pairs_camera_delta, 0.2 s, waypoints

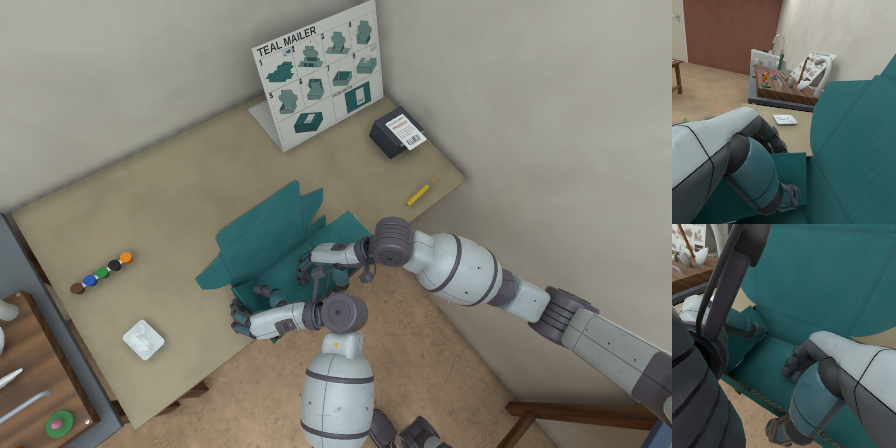R -42 161 933, -25 77 58, -83 -48 28, 71, tips 21 12 153, 30 103 154, 6 103 154. L -208 180 875, -62 -23 75, 72 -55 43, 37, tips 23 -24 153, 30 -82 154, 6 -81 155. Base. Camera 950, 16 -40 -90

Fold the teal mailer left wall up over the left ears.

R: position x=-2 y=+7 z=+15 rotation rx=-1.8 ry=+1.7 rz=-1.0 grip=+13 thumb thumb_x=+0 thumb_y=+0 thumb_z=+0 index index_x=+0 index_y=+0 index_z=+0 middle middle_x=-5 middle_y=+25 middle_z=+2 | L: position x=-6 y=+1 z=+9 rotation rx=-2.5 ry=-1.5 rz=+0.2 grip=-2 thumb thumb_x=-3 thumb_y=-2 thumb_z=+0 index index_x=+0 index_y=+1 index_z=+0 middle middle_x=+0 middle_y=+1 middle_z=-1 | base forward=+0 left=+0 turn_left=+0.0
